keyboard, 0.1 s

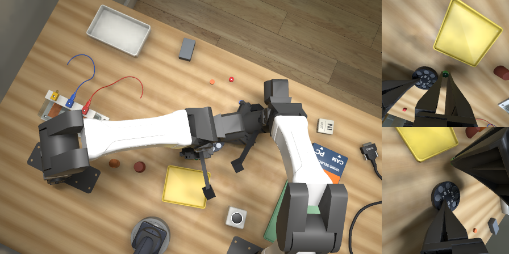R 80 897 100, -63 77 5, -69 -59 43, 0. L 17 869 49, -2 100 0, -100 -2 -6, 13. Camera 925, 0 99 15, 100 0 0

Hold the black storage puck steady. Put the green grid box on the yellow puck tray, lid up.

L> a6 f2 s16 l1 x3
